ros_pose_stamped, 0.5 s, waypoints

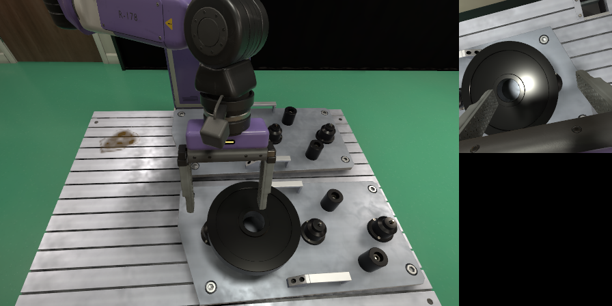R 924 24 145, 33 1 -94, 0 -100 -1, 110. Camera 1115 -1 520, -62 8 -78, 6 100 5
pose: {position: {x: 0.9242, y: 0.0238, z: 0.1446}, orientation: {x: -0.986, y: 0.000, z: -0.170, w: 0.005}}
gripper: {position: 0.1096}

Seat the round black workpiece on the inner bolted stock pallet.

pose: {position: {x: 0.9006, y: 0.0228, z: 0.1784}, orientation: {x: -0.939, y: 0.001, z: -0.345, w: 0.013}}
